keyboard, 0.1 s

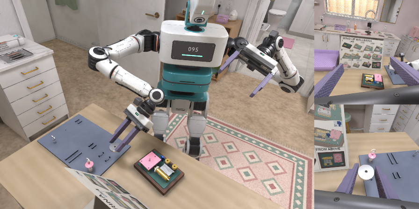R -133 646 538, -62 61 -49, -62 0 79, 44. L 307 370 616, -68 30 -67, -74 -29 61, 128. Base. Camera 1562, 3 62 78, 100 -6 0

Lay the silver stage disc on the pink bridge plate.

R> d24 f1 s4 q1 x6
